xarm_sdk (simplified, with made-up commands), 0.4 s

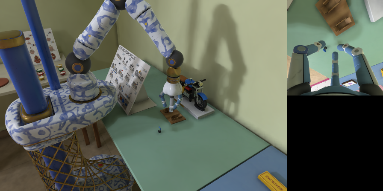R 404 -258 113, 0 0 -100, 36 -93 0, 29, tips 0 -37 146, 13 8 147, -13 8 146. Base. Camera -70 -856 674, 40 74 -54, 87 -49 -3
arm.set_servo_cartesian([403.9, -258.1, 112.7, 179.9, 0.0, 20.9])
arm.set_gripper_position(174)
arm.move_thumb(0.0, -37.3, 146.4)
arm.move_index(13.2, 7.6, 146.8)
arm.move_middle(-13.0, 7.8, 146.5)
base.move(0.0, 0.0, 0.0)

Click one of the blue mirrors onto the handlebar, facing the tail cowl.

arm.set_servo_cartesian([331.8, -268.5, 64.6, 180.3, -0.3, -0.6])
arm.set_gripper_position(175)
arm.move_index(13.9, 8.0, 146.4)
arm.move_middle(-13.1, 7.8, 146.5)
base.move(0.0, 0.1, 0.0)
